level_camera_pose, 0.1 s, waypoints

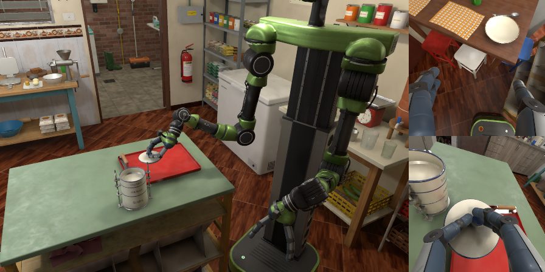R -246 776 1223, -79 60 -14, -42 -35 84, 7, tips 0 -16 144, 12 1 143, -12 16 147. L 241 813 713, -34 82 -46, -75 6 66, 126, tips 0 75 145, 12 -74 147, -12 -74 147. Base. Camera 1814, 1 48 88, 100 -2 0
R439694556421560486458465584007t500500500i500500500m500500500 L560703428466582454425506566126t500500500i500500500m500500500 B500500500

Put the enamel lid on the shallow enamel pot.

R435676541422560482454465582000t500508497m500487495 L560703428467583455425506566126 B500501500
